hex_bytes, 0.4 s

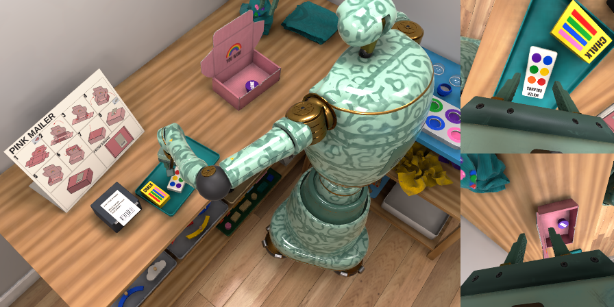R 147 1094 1397, -23 95 -21, 69 1 -73, 45. L -181 1287 758, 1 100 0, -95 1 30, 66. Base. Camera 1341, 0 84 54, 100 0 0

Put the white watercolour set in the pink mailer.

8008008008008008009668057FF9827F680D805660800800800
